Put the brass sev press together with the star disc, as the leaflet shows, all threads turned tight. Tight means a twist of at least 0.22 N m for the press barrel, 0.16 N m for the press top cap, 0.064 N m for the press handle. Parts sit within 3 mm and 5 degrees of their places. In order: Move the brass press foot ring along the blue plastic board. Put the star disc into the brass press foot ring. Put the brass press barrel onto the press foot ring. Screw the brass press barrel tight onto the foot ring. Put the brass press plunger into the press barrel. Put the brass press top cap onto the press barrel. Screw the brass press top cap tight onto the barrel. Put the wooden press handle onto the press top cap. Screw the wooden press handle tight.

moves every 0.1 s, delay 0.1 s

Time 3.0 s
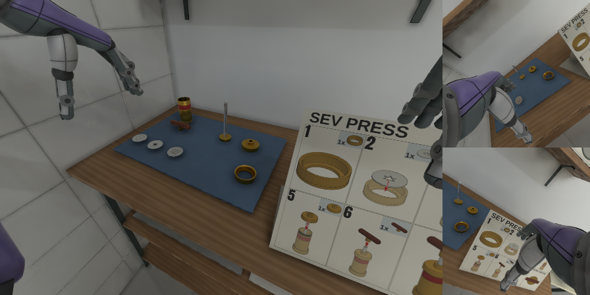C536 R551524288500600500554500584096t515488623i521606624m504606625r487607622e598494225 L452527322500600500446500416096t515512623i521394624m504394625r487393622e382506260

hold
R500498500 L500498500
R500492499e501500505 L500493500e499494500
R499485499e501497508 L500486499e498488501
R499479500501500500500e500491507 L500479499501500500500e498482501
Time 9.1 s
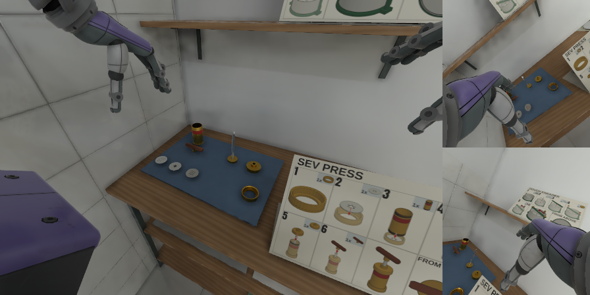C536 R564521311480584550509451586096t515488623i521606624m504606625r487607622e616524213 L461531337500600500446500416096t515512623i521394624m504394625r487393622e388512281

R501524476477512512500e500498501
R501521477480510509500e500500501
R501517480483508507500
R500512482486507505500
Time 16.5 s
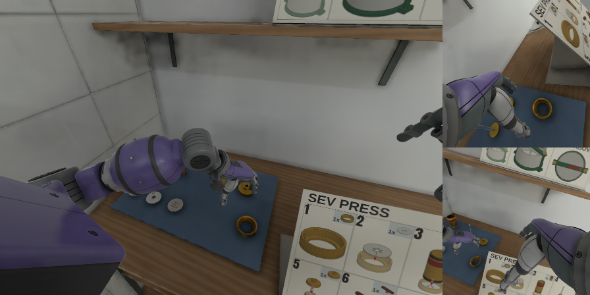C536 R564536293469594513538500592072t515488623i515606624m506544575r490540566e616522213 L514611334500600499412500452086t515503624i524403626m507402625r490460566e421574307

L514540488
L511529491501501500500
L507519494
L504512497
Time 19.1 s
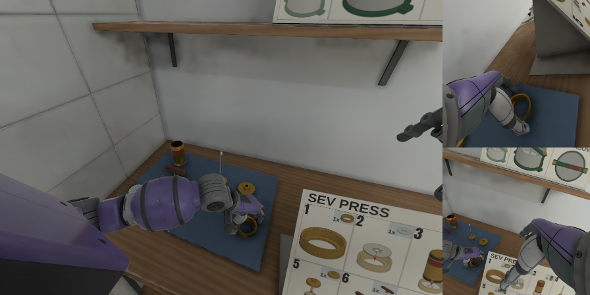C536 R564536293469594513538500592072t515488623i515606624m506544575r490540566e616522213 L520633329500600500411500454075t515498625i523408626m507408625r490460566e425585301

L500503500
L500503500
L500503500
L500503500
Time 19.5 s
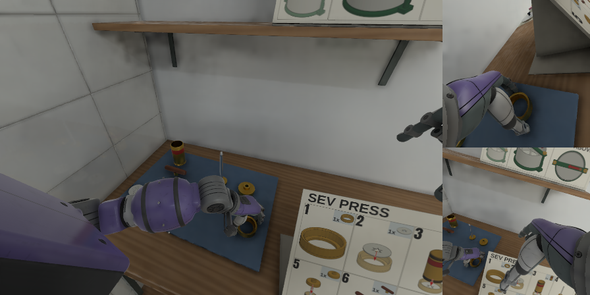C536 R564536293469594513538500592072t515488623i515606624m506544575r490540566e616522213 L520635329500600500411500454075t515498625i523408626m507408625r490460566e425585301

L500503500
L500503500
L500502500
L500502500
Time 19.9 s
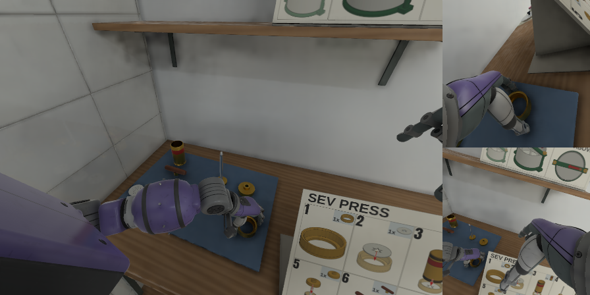C536 R564536293469594513538500592072t515488623i515606624m506544575r490540566e616522213 L520636329500600500411500454075t515498625i523408626m507408625r490460566e425586300

L500502500
hold
L500501500
L500500500m500499500
hold
hold
Lm499499500
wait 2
L500491500t500502500i500498500m500498500
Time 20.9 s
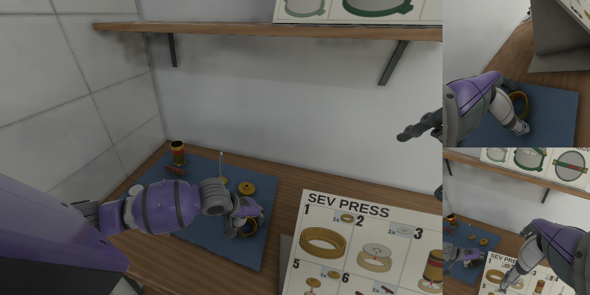C536 R564536293469594513538500592072t515488623i515606624m506544575r490540566e616522213 L520636329500600500411500454076t515498625i523408626m506407625r490460566e425586300

L500483500t500505500i500495500m500494500
L500482500t500505500m500495500
L500487499m500498500
L500492500
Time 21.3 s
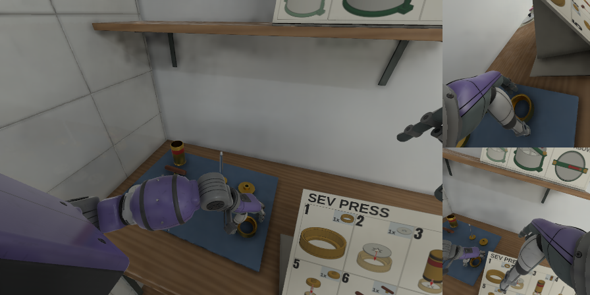C536 R564535293469594513538500592072t515488623i515606624m506544575r490540566e616522213 L520630329500600500411500454085t515503625i524403626m506402625r490460566e425584302

L500495501
hold
L500499500
hold
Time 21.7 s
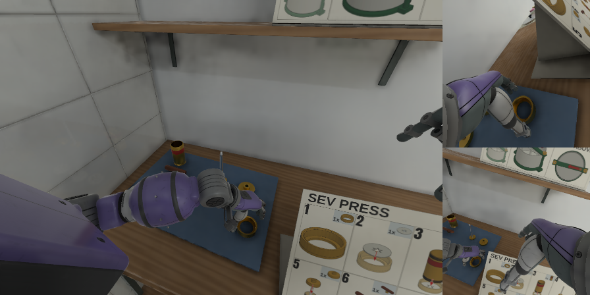C536 R564536293469594513538500592072t515488623i515606624m506544575r490540566e616522213 L520628329500600500411500454086t515504625i524403626m506403625r490460566e425584302

hold
hold
L501509502t500496500i500504500m500505500
L502516504
L502517503t500496500
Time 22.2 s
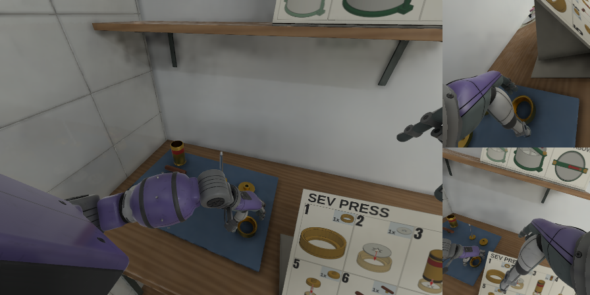C536 R564536293469594513538500592072t515488623i515606624m506544575r490540566e616522213 L520632330500600500411500454079t515501625i523406626m506406625r490460566e426585302

L501512501t500497500
L500508500t500491501i500504500m500505500r500500498
L500505500t500499500i500499500m501501500r501500500
L500503500t500502500i500500499m501499500r500500501
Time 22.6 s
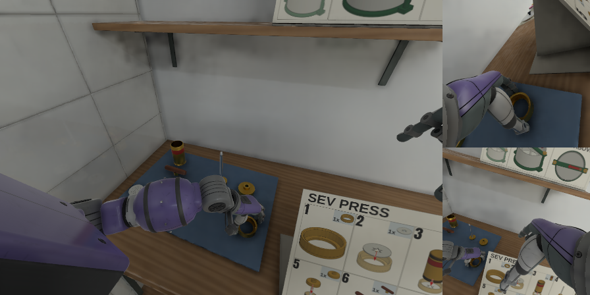C536 R564535293469594513538500592072t515488623i515606624m506544575r490540566e616522213 L520635330500600500411500454070t515495625i523409626m506410625r490460565e426586301

Lt500504499i500499500r500500501
hold
hold
Lt500496500i500506500m500506500
Lt500490500i500511500m500512500
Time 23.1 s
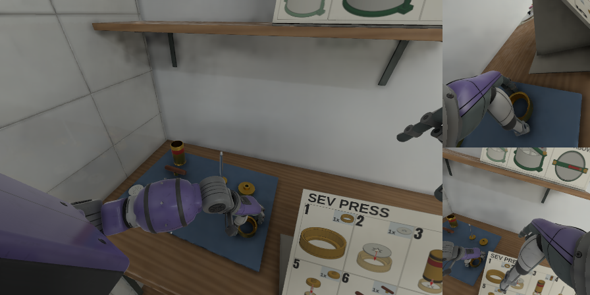C536 R564536293469594513538500592072t515488623i515606624m506544575r490540566e616522213 L520636330500600500411500454074t515498624i523409626m507409625r490460566e426586301

Lt500488500i500510500m500512500
Lt500496500i500500499m500501500
Lt500487500i500503500m499504499r500500498
Lt501474497i499509500m499510498r500500497
Lt502468495i499515499m499515497r500500497
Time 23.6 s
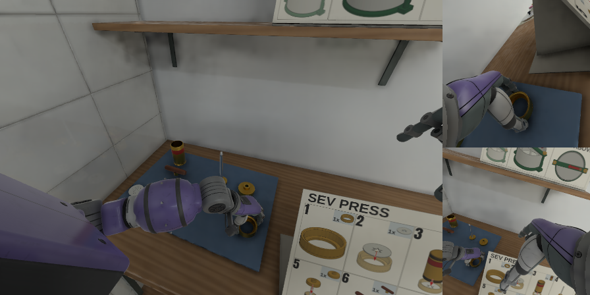C536 R564536293469594513538500592072t515488623i515606624m506544575r490540566e616522213 L520636330500600500411500454060t515490625i524415625m506416625r490460565e426586301

Lt502470495m500515497r500500497
L500498500t502469494i499518498m500518496r500500497
L499493501t502468493r500500497
L494488505r500500497
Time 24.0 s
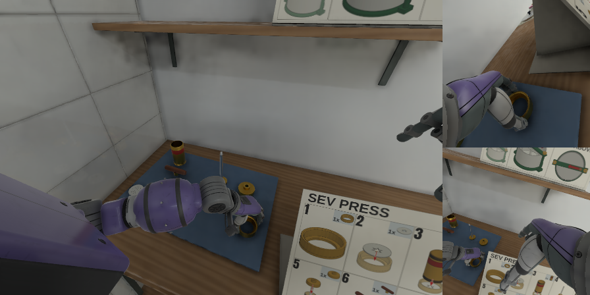C536 R564536293469594513538500592072t515488623i515606624m506544575r490540566e616522213 L520635330500600500411500454058t515489625i524416625m506416625r490460560e426586301

L487486510t502469493r500499497
L478488516t502471494i498516498m500516496
L469492523t502473495i499515498m500515497r500499498
L463498528t501475496i499513499m500514497r500499498
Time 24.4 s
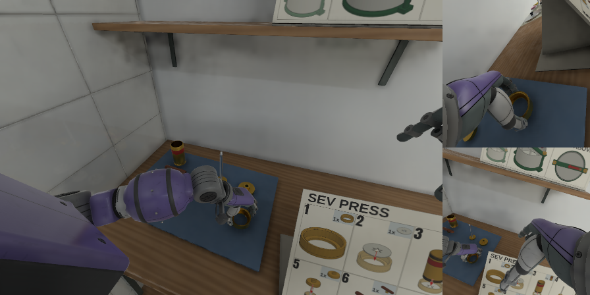C536 R564535293469594513538500592072t515488623i515606624m506544575r490540566e616522213 L511630337500600500411500454058t515490624i524416625m506417625r490459557e419579303

L462502528t501477497i499512499m500512498
L467506524t501478497i499511499m500511498r500499499
L478509516t501479497i499510499
L488511509m500510498
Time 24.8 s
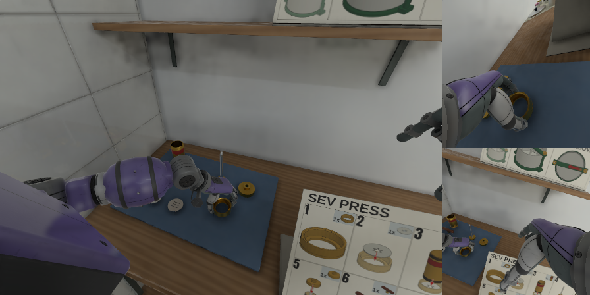C536 R564536293469594513538500592072t515488623i515606624m506544575r490540566e616522213 L498632346500600500411500454058t515490624i524416625m506417625r490457556e411571302

L495509504m500511498
L499506501t501478497i499511499
L499504500t501477497m500512498
hold
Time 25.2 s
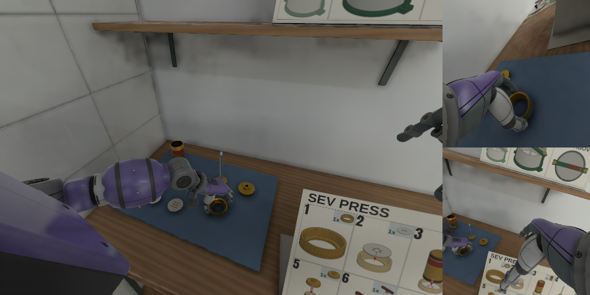C536 R564536293469594513538500592072t515488623i515606624m506544575r490540566e616522213 L497635347500600500411500454058t515490624i524416625m506417625r490457556e411572302

L500500500
hold
L501500500
hold
L500500500
hold
Lt500488499i499506500m500506499
Lt501500500i500501500m500501500
Lt500501500i500499500m500499500
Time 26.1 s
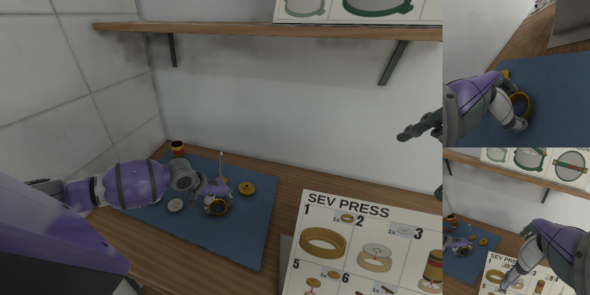C536 R564536293469594513538500592072t515488623i515606624m506544575r490540566e616522213 L497636347500600500411500454063t515493624i524414625m506415625r490457556e411572302

Lt500501500i500498500m500498500
Lt500501500i500497500m500498500
Lt500502500i500497500m500497500
L500494500t500506500i500495500m500495500r500501504
L499484500t500504500i500497500r500502506
L492474502500497500500r500502508
L480468504500492500500
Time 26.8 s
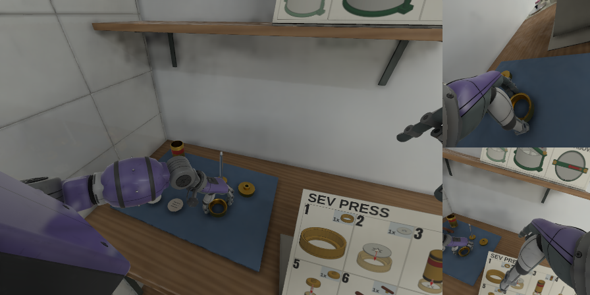C536 R564536293469594513538500592072t515488623i515606624m506544575r490540566e616522213 L496631347500600500412500453072t515497624i524410625m506410625r490459560e409568303

L465471506499486500500r500500504
L452480508499481500500r500500502
L444489510500478500500t500499500
L442496511500476500500
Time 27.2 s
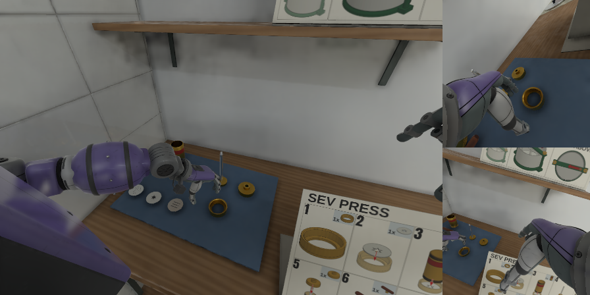C536 R564536294469594513538500592072t515488623i515606624m506544575r490540566e616522213 L480621351500600500424500435072t515497624i524410625m506410625r490460565e398549300

L441499511500474500500
Re500500500 L443501511499474500500e499444500
L443504511499475500500e499463495
L445508510500477500500
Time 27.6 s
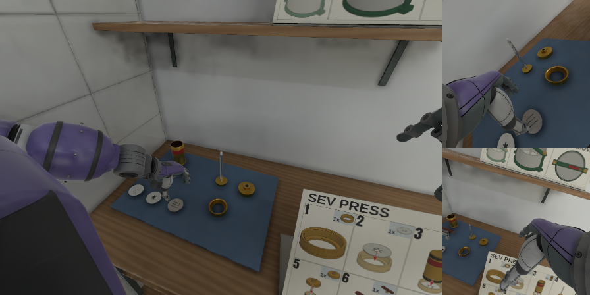C536 R564536294468594513538500592072t515488623i515606624m506544575r490540566e616522213 L456621355500600500452500412072t515497624i524410625m506410625r490460566e396525299

L452515508500481500500
L467520506500487500500
L481519504500492500500
L492514502500495501500
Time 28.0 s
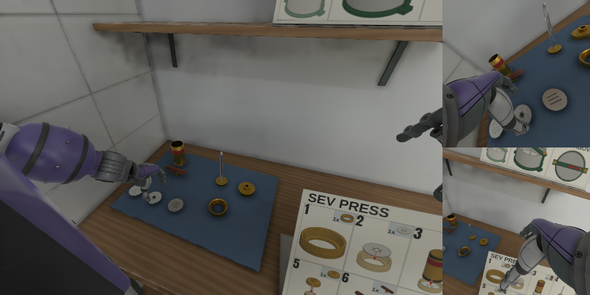C536 R564536294469594513538500592072t515488623i515606624m506544575r490540566e616522213 L438627359501600500475500403072t515497624i524410625m506410625r490460566e395526298

L498509500
L500505499
L500502500
L500501501500499500500
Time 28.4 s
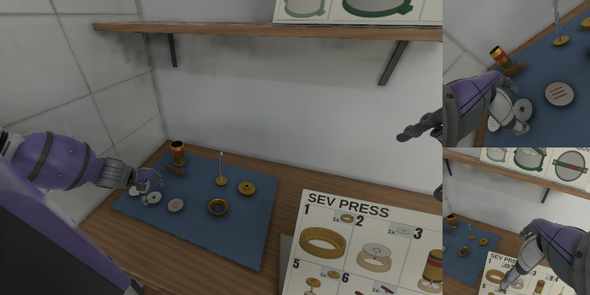C536 R564536294469594513538500592072t515488623i515606624m506544575r490540566e616522213 L437631359500600500478500403072t515497624i524410625m506410625r490460566e395529298

L500501500
hold
hold
hold
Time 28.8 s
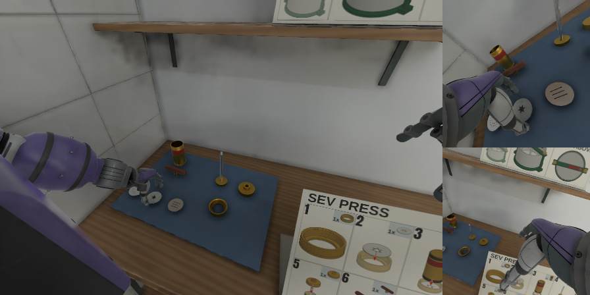C536 R564536294469594513538500592072t515488623i515606624m506544575r490540566e616522213 L437631359500600500478500402072t515497624i524410625m506410625r490460566e395529298

L499506500t500498500i500501500m500501500
L499511499t500492500i500504500m500503500
L499512499t500497500i500502500m500502500
L500508500t500495500i500503500m500503500
L500505500t500502500i500501500m500501500
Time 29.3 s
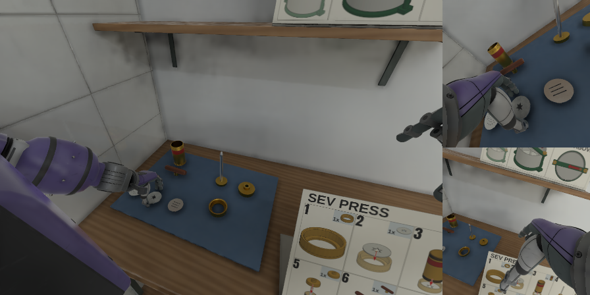C536 R564536294469594513538500592072t515488623i515606624m506544575r490540566e616522213 L437635358500600500478500402064t515492624i524413625m506412625r490460566e395533298

hold
L500501500
L500501500
hold
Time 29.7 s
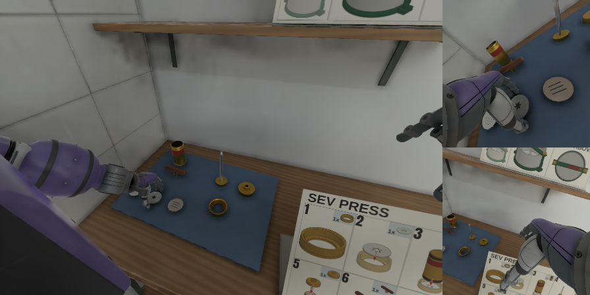C536 R564536294469594513538500592072t515488623i515606624m506544575r490540566e616522213 L437636359500600500478500402065t515493624i524413625m506413625r490460566e395534298

hold
hold
Lt500494500i500506500m500506500
Lt500489500i500510500m500511500
Lt500495500i500502500m500502500r500500499
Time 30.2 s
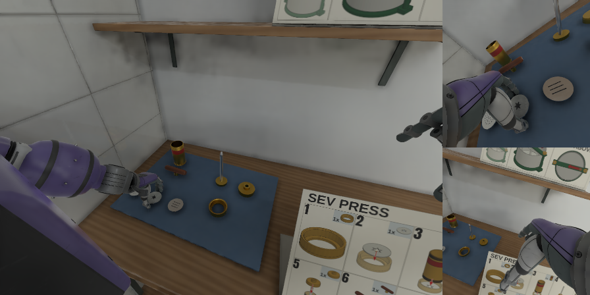C536 R564536294469594513538500592072t515488623i515606624m506544575r490540566e616522213 L437636358500600500478500402054t515488624i524419625m506419625r490460566e395534298

Li500501500m500501500r500500501
Lt500499500i500502500m500501500
Lt500497500m500504500r500500499
Lr500500497
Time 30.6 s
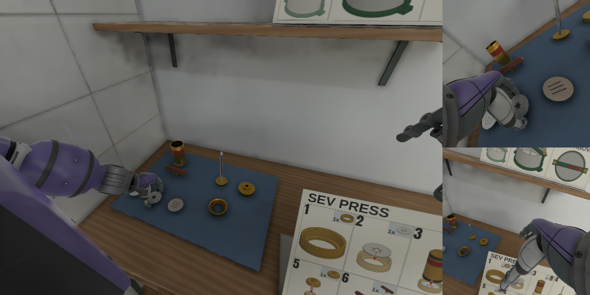C536 R564536294469594513538500592072t515488623i515606624m506544575r490540566e616522213 L437636358500600500478500402051t515487624i524420625m506420625r490460566e395534298

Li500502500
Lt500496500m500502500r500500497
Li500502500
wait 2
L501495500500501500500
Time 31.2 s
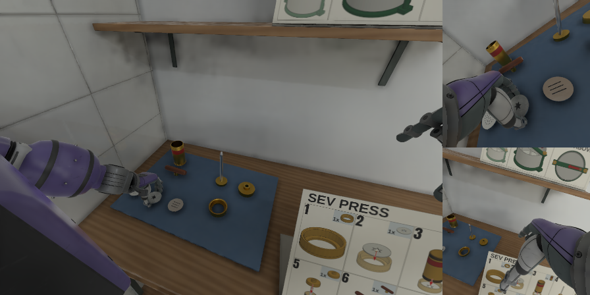C536 R564536294469594513538500592072t515488623i515606624m506544575r490540566e616522213 L437636359500600500478500402050t515486625i524421626m506421626r490460562e395534298

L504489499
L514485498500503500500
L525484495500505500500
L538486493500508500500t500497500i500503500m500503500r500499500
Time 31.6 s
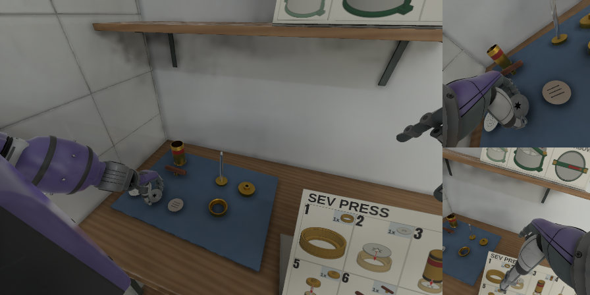C536 R564536294469594513538500592072t515488623i515606624m506544575r490540566e616522213 L439632358500600500476500403047t515484624i524422625m506422626r490460562e395531298

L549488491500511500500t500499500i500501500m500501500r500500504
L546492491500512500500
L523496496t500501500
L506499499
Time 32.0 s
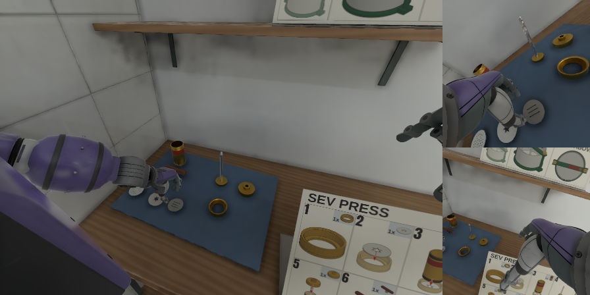C536 R564536294469594513538500592072t515488623i515606624m506544575r490540566e616522213 L458627354500600500461500408043t515482624i524424625m506424626r490460565e395537299

Lr500500501
Lt500501500i500499500m500499500
L493501501500499500500t500506500i500494500m500493500
L484503502500497500500t500512500i500488500m500488500
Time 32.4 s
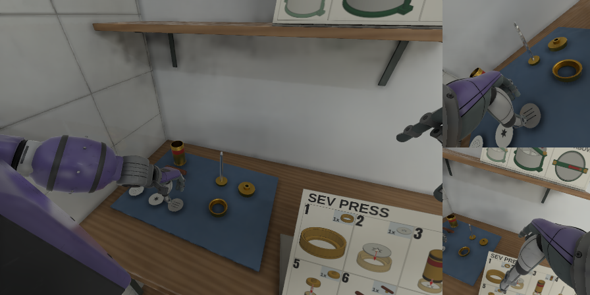C536 R564536294469594513538500592072t515488623i515606624m506544575r490540566e616522213 L457627355500600500462500408047t515484624i524422626m506422626r490460566e395536299

L474506504500493500500t500512500i500488500m500488500
L467508504500490500500
L468507504500490500500t500504500
L473505503500492500500
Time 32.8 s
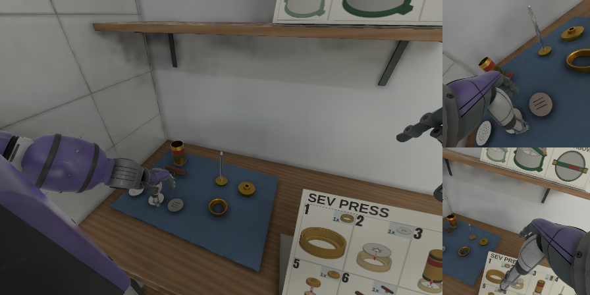C536 R564536294469594513538500592072t515488623i515606624m506544575r490540566e616522213 L445630356500600500473500404071t515496625i524410626m506410626r490460566e395531298

L482504502500495500500
L490502501
L494501502500499500500
L497501501
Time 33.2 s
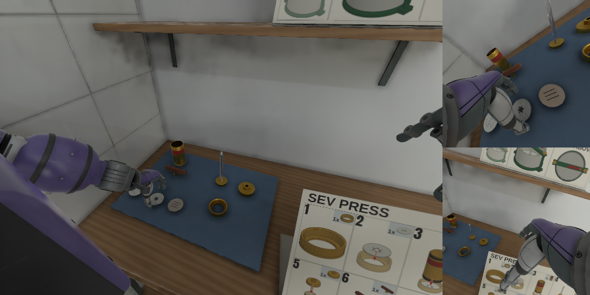C536 R564536294469594513538500592072t515488623i515606624m506544575r490540566e616522213 L440631357500600500477500403072t515497625i524410626m506410626r490460566e395529298

L498501500
hold
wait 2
L500501500t500497500i500503500m500503500
L500503500i500501500m500502500r500500499
